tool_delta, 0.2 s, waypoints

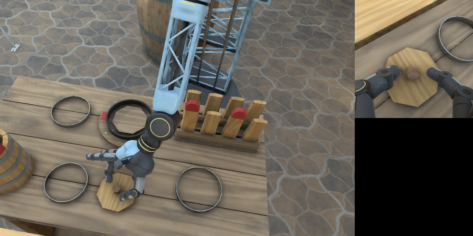R -133 818 314, -50 79 -36, -66 -8 74, 48, tips 0 -37 176, 30 125 157, 0 34 178, -30 125 157. Base. Camera 1630, 6 81 58, 100 -7 0

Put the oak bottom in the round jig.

R492499510499500501499t500500499i500501500m500500500r500500501 B499500500
